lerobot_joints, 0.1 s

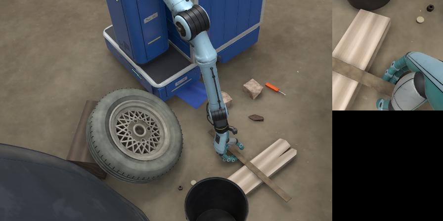R joints -89 104 3 57 30 -4 68, 237 734 35, -56 37 -74, 81 7 -58, 39, tips 18 27 148, 28 84 149, 8 83 149, -12 48 79, -26 46 71. Camera 949 1369 1696, -29 -51 -81, -80 59 -9
{"j1.pos": -88.8, "j2.pos": 103.9, "j3.pos": 2.7, "j4.pos": 56.6, "j5.pos": 30.3, "j6.pos": -3.6, "j7.pos": 67.8, "grip.pos": 34, "thumb_x.pos": 17.9, "thumb_y.pos": 27.1, "thumb_z.pos": 148.2, "index_x.pos": 28.0, "index_y.pos": 83.6, "index_z.pos": 149.2, "middle_x.pos": 7.7, "middle_y.pos": 83.3, "middle_z.pos": 148.7, "ring_x.pos": -11.8, "ring_y.pos": 48.1, "ring_z.pos": 78.5, "little_x.pos": -25.6, "little_y.pos": 46.3, "little_z.pos": 71.0}

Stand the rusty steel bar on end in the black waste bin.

{"j1.pos": -88.7, "j2.pos": 104.0, "j3.pos": 2.7, "j4.pos": 56.3, "j5.pos": 30.2, "j6.pos": -3.4, "j7.pos": 68.0, "grip.pos": 26, "thumb_x.pos": 18.0, "thumb_y.pos": 33.1, "thumb_z.pos": 148.2, "index_x.pos": 28.0, "index_y.pos": 78.6, "index_z.pos": 149.2, "middle_x.pos": 7.7, "middle_y.pos": 79.3, "middle_z.pos": 148.7, "ring_x.pos": -12.0, "ring_y.pos": 48.4, "ring_z.pos": 78.6, "little_x.pos": -25.4, "little_y.pos": 46.4, "little_z.pos": 71.0}
